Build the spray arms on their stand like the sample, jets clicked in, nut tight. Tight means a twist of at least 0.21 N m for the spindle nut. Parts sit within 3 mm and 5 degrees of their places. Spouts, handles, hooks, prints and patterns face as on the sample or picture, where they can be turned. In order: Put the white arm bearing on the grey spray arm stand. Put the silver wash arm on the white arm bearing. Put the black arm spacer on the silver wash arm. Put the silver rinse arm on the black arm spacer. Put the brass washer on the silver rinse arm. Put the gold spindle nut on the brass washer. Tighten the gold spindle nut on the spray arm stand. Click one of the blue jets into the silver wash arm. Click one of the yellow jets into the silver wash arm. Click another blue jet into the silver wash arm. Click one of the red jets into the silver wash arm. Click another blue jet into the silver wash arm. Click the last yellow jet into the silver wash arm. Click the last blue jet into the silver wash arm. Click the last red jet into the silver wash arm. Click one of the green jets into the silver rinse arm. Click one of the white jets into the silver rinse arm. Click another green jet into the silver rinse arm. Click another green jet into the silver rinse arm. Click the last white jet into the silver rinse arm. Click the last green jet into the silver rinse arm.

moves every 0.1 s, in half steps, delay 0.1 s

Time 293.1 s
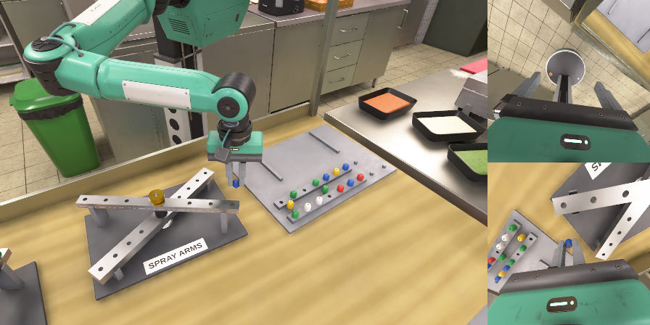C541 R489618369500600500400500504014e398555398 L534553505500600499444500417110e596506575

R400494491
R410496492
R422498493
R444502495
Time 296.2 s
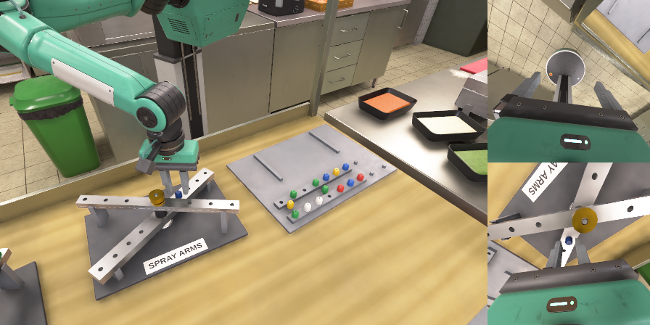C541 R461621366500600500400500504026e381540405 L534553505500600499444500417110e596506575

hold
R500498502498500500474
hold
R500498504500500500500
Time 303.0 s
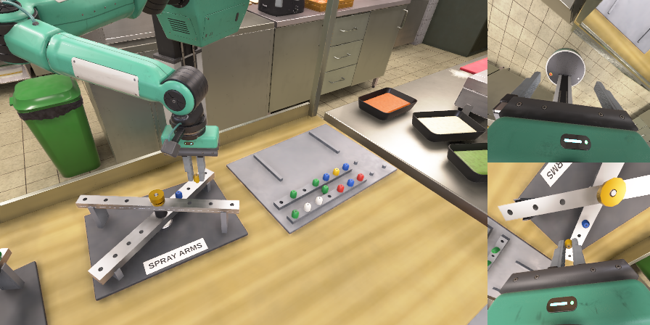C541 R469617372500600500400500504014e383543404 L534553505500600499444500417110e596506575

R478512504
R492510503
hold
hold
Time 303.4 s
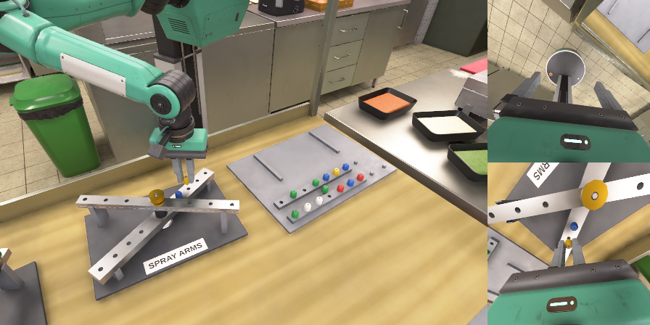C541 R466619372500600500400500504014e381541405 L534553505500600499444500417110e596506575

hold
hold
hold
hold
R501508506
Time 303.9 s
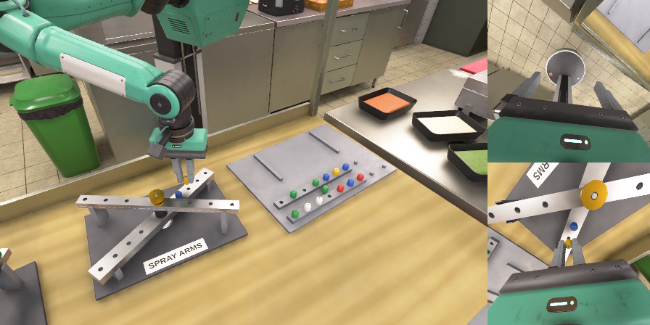C541 R466619372500600500400500504014e381541405 L534553505500600499444500417110e596506575

R501518508
R499522506
R500518504
R500514504
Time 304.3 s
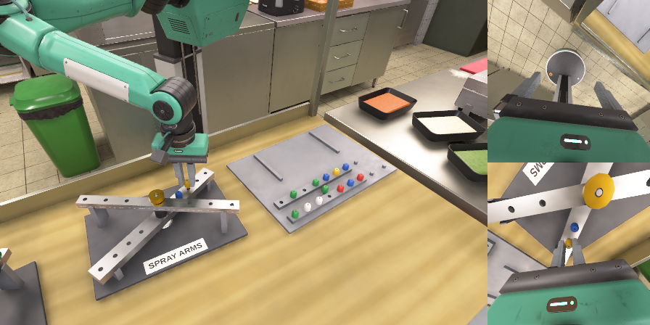C541 R466623373500600500400500504014e382542404 L534553505500600499444500417110e596506575

R500510502
R498504502
hold
hold
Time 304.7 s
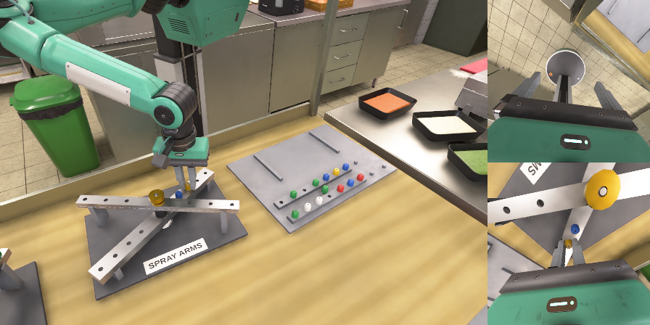C541 R466625373500600500400500504014e382543404 L534553505500600499444500417110e596506575

R500500502
R500500502500500500512
hold
hold
hold
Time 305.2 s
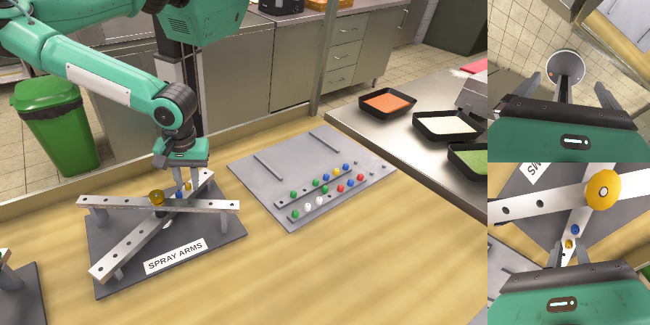C541 R466625373500600500400500504026e382543404 L534553505500600499444500417110e596506575

R500494504
R500482504
R500472504
R500476504
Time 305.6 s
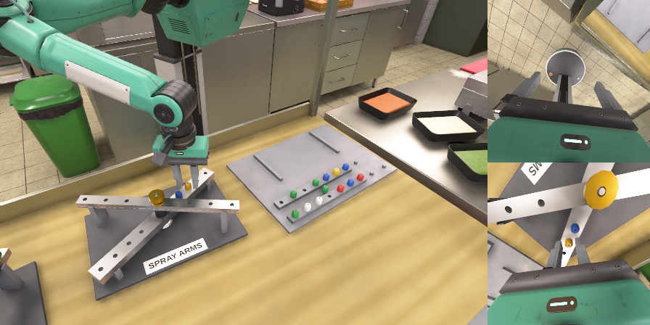C541 R466622373500600500400500504026e382542404 L534553505500600499444500417110e596506575

R500488502
hold
hold
R500496504500500500474
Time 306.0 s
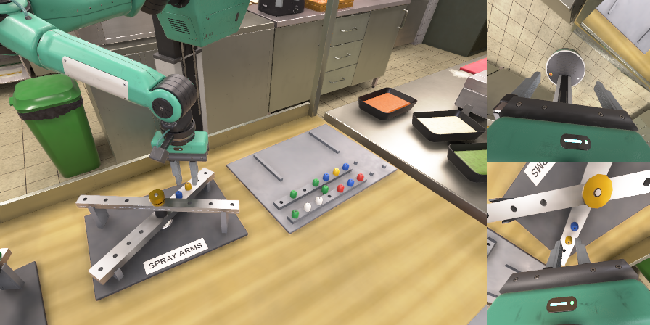C541 R466621373500600500400500504026e382541404 L534553505500600499444500417110e596506575

hold
hold
hold
R500500502
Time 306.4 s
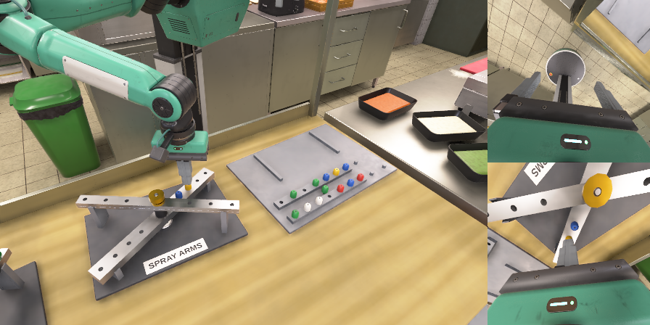C541 R466621373500600500400500504000e382541404 L534553505500600499444500417110e596506575

R500508502
R498518504
R498524504
R500532504
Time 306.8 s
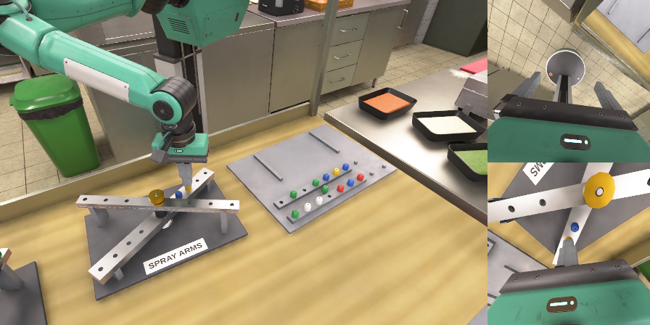C541 R466622373500600499400500504000e382542404 L534553506500600499444499417110e596506575

R498534504
hold
hold
R498534504
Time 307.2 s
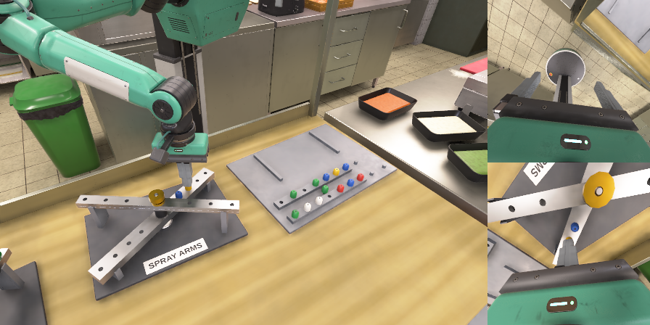C541 R466622373500600499400500504000e382542404 L534553506500600499444499417110e596506574

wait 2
R498512504
R502492504
R515482507
R533476511
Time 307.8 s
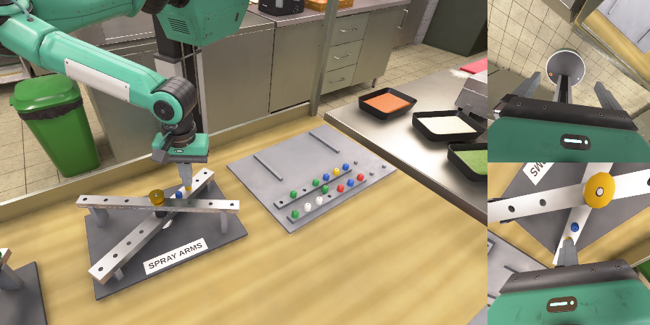C541 R467622373500600500400500504000e383543404 L534553505500600500444500417110e596506574

R563480518
R590490522500500500528
R604500522
R608504522
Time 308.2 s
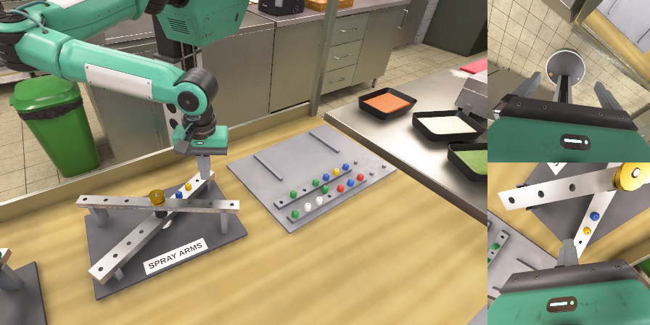C541 R482619376500600500400500504012e396555399 L534553505500600499444500417110e596506575

R606502524e601556477
R606502524
R606502524
R606504526
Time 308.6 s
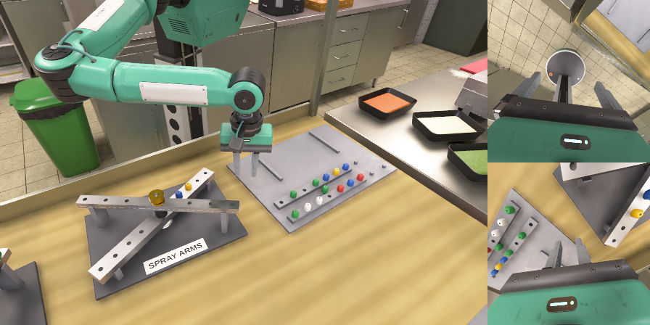C541 R506620381500600500400500504028e418567395 L534553505500600499444500417110e596506575

R606506524
R606508524
R604508524
R602508524
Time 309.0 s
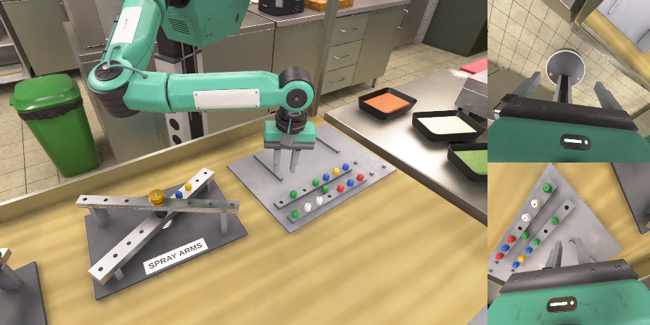C541 R530622385500600501400500504028e441573396 L534553505500600499444500417110e596506574

R594510521
R585510520
R561510516
R539508510
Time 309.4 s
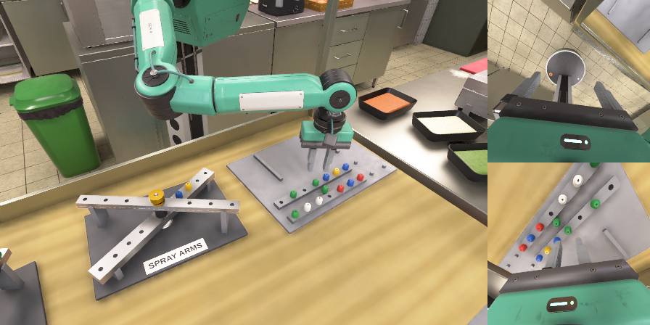C541 R550625389499600501400499504028e459575400 L534553505500600499444500417110e596506574

R518504506
hold
hold
hold
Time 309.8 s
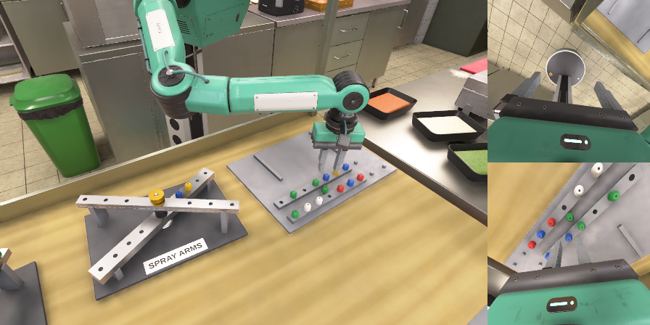C541 R554626390500600500400500504028e462575401 L534553505500600499444500417110e596506574

R500498502
hold
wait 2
R498512502
R498528500
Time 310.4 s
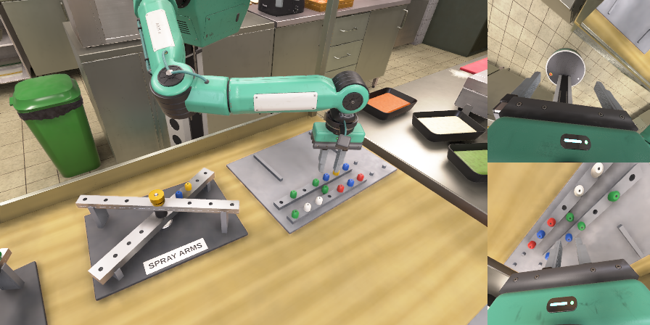C541 R554626390500600500400500504028e461576401 L534553505500600499444500417110e596506574

R500530502
R500524502
hold
R498502502
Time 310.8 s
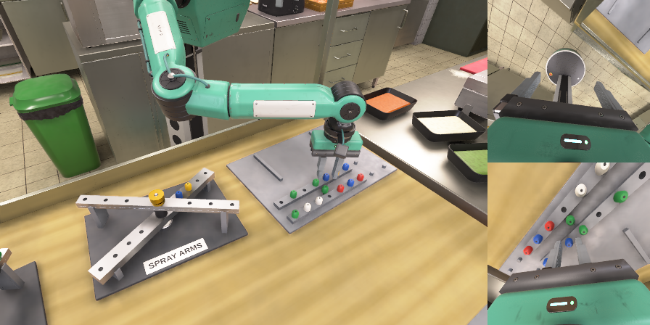C541 R554633390500600500400500504028e462578402 L534553505500600499444500417110e596506574

R498498502500500500472
hold
hold
hold
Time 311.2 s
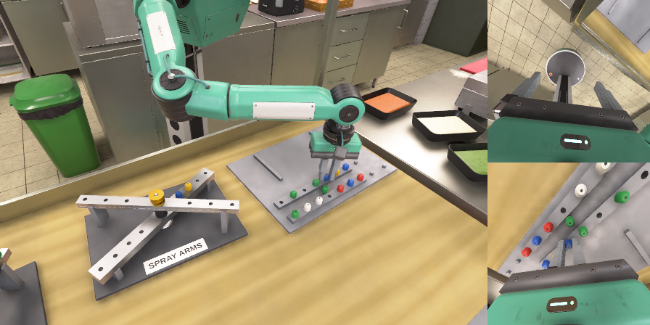C541 R554633390500600500400500504014e462578402 L534553505500600499444500417110e596506574

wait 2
R500476504
R496454504
R474448500
R446456495
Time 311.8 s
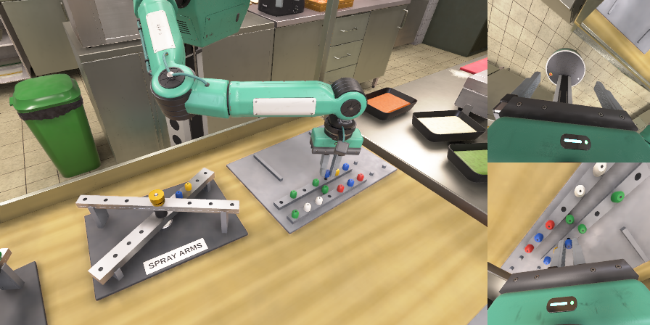C541 R553627390500600500400500504014e459575400 L534553505500600499444500417110e596506574

R423464491
R405472489
R397478488
R396482490
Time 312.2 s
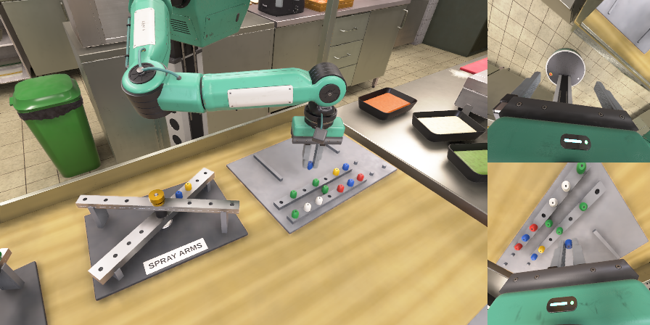C541 R535620387500600500400500504014e440571395 L534553505500600499444500417110e596506574

R396486490
R396488490
R397490488500500500500
R397490488
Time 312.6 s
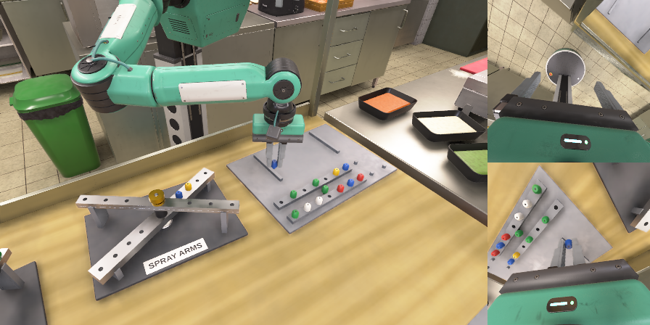C541 R512617385500600500400500504014e417565395 L534553505500600499444500417110e596506574

R394492490
R394494490
R397496488
R401498489
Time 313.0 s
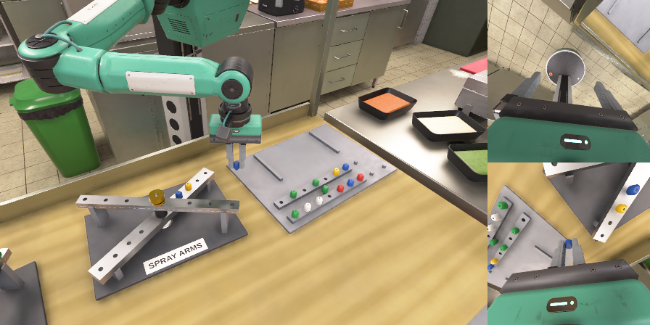C541 R489616382500600500400500504014e395553399 L534553505500600499444500417110e596506575

R414500492
R430502494
R456510496
R478514500
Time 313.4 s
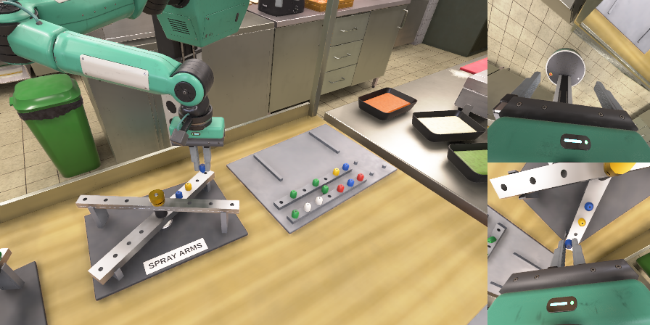C541 R472617379500600500400500504014e383543404 L534553505500600499444500417110e596506575

R492510501
hold
hold
hold
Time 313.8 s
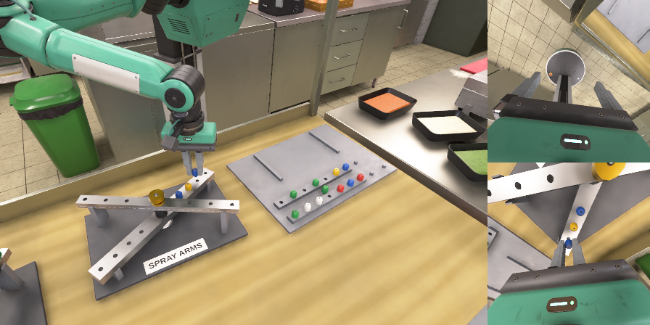C541 R470619379500600500400500504014e383543404 L534553505500600499444500417110e596506575

hold
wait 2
R501510506
R501520508
R501520506
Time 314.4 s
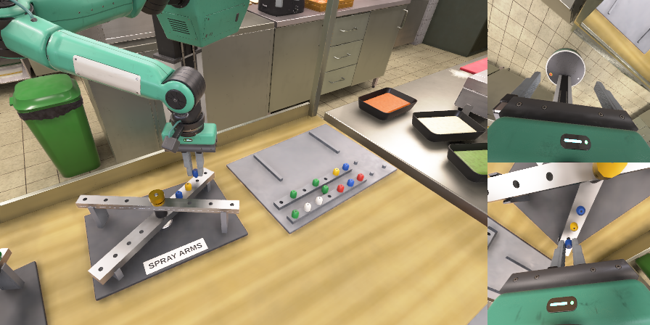C541 R470621380500600500400500504014e383543404 L534553505500600499444500417110e596506575

R502516504
R500514504
R500512504
hold
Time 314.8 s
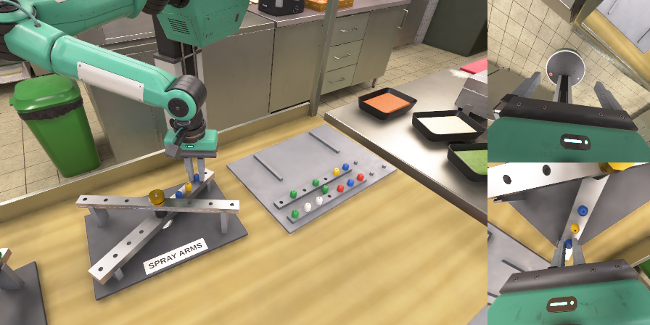C541 R470625380500600500400500504014e384545403 L534553505500600499444500417110e596506575

hold
hold
R500500502500500500512
hold
hold
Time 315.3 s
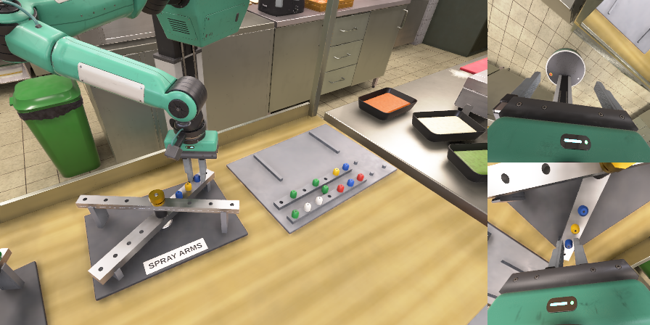C541 R471625380500600500400500504026e384545403 L534553505500600499444500417110e596506575

hold
R498488504
R498474504
R500470504
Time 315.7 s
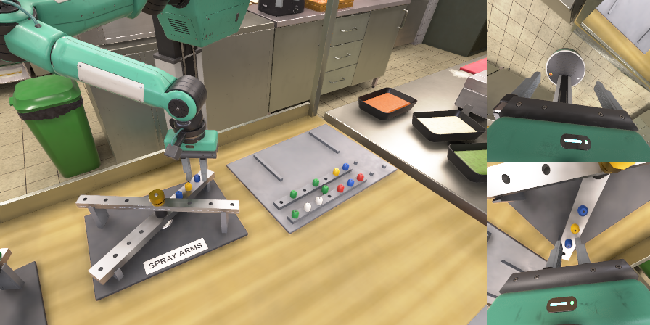C541 R470623380500600500400500504026e383544404 L534553505500600499444500417110e596506575

R500482504
hold
hold
R500496502500500500474
hold
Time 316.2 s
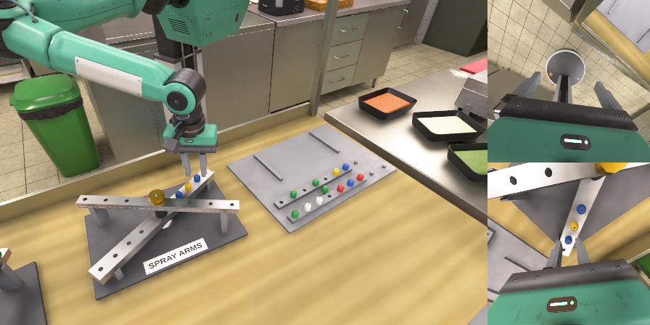C541 R470621380500600500400500504026e383543404 L534553505500600499444500417110e596506575

hold
hold
R500504502
R500512502
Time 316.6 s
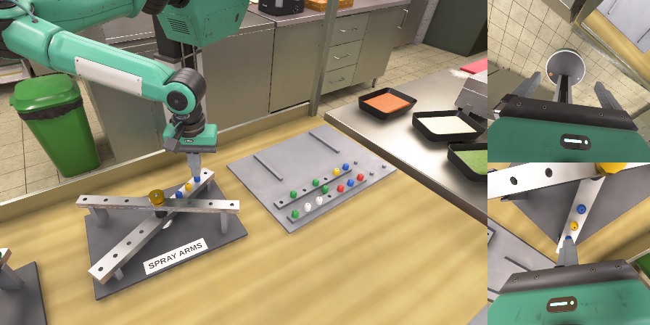C541 R470621380500600500400500504000e383544404 L534553505500600499444500417110e596506575

R500520504
R500530504
R500536504
hold
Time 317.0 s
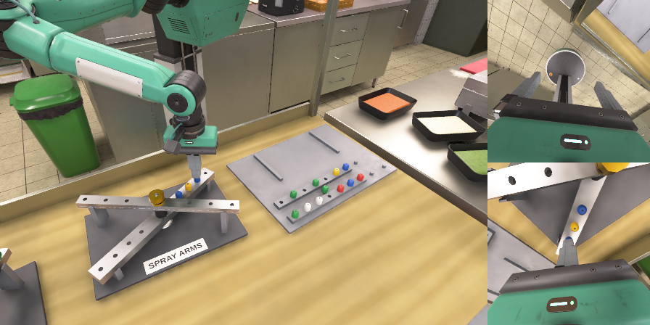C541 R470622380501600499400501504000e384544403 L534553506500600499444499417110e596506574

hold
hold
hold
hold
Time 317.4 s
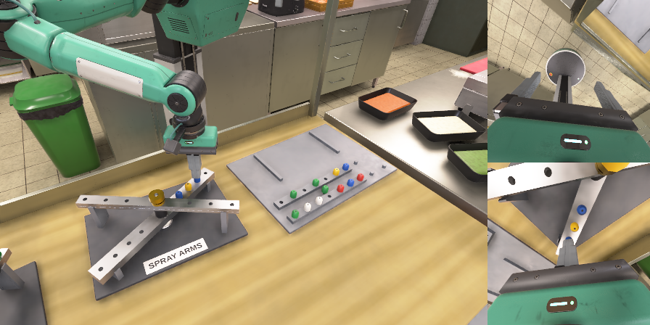C541 R470622380500600499400500504000e384544403 L534553506500600499444499417110e596506574

R500514504
R500496504
R512484503
R526476504
R550480507
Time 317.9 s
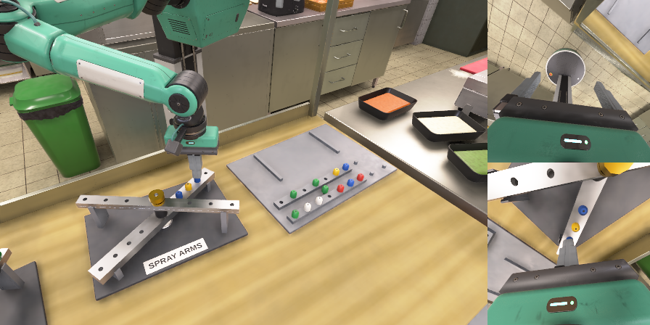C541 R473621379500600501400500504000e385546403 L534553505500600500444500417110e596506575

R576490505498500500528
R592498503
R598500501
R600502501
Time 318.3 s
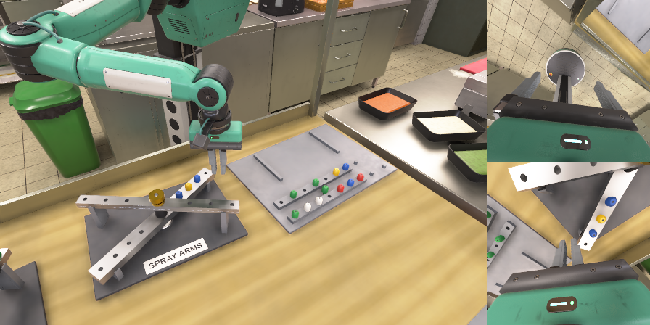C541 R490619380500600500400500504028e401559397 L534553505500600499444500417110e596506575

R600502503
R598502503
R598502503
R600504503
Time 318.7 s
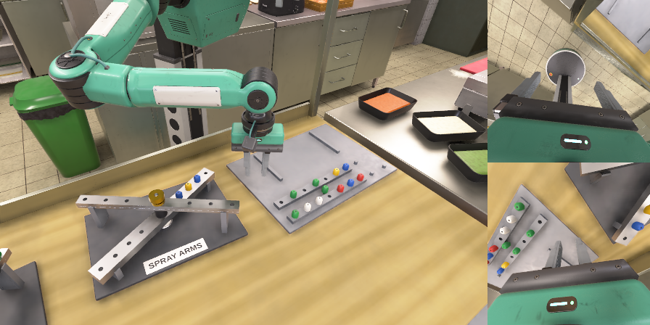C541 R512620380500600500400500504028e423569395 L534553505500600499444500417110e596506575

R600506501
R598506501
R596506503
R598508503
